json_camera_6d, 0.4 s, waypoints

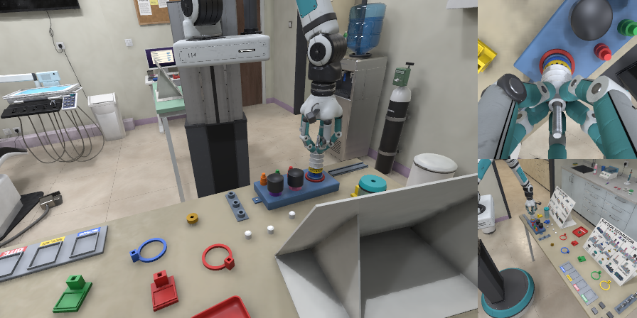R 223 -37 704, 7 87 49, -11 -48 87, 18, tips 0 -17 146, 16 -5 146, 10 14 146, -11 14 146, -16 -5 145. Base. Camera 1319, -7 -87 -48
{"arm": {"position": [0.223, -0.037, 0.704], "rotation": [-0.991, 0.116, -0.067, -0.115, -0.477, 0.871], "gripper": 0.018, "thumb": [0.000, -0.017, 0.146], "index": [0.016, -0.005, 0.146], "middle": [0.010, 0.014, 0.146], "ring": [-0.011, 0.014, 0.146], "little": [-0.016, -0.005, 0.145]}, "base": [0.000, 0.000, 0.000]}

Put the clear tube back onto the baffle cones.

{"arm": {"position": [0.223, -0.050, 0.697], "rotation": [-0.991, 0.116, -0.067, -0.115, -0.477, 0.871], "gripper": 0.032, "thumb": [0.000, -0.025, 0.147], "index": [0.024, -0.008, 0.147], "middle": [0.014, 0.020, 0.147], "ring": [-0.015, 0.021, 0.147], "little": [-0.025, -0.008, 0.147]}, "base": [0.000, 0.000, 0.000]}
